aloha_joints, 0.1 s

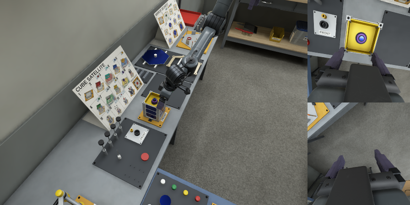R joints -18 102 -44 129 -29 -23 112, 170 -440 278, 0 0 -100, 0 -100 0, 94. L joints 7 11 106 71 -21 -78 -65, 64 702 141, 23 8 -97, 35 -94 0, 87. Torso joints 769. Base. Camera -346 1177 862, 46 -46 -76, -70 -71 0
[0.121, 0.195, 1.857, 1.241, -0.374, -1.365, -1.129, 0.92, -0.307, 1.787, -0.774, 2.248, -0.514, -0.393, 1.956, 1.00, 0.769, 0.000, 0.000, 0.000]

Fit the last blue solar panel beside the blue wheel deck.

[0.121, 0.195, 1.857, 1.242, -0.374, -1.366, -1.129, 0.92, -0.307, 1.787, -0.773, 2.248, -0.514, -0.393, 1.956, 1.00, 0.769, 0.000, 0.000, 0.000]
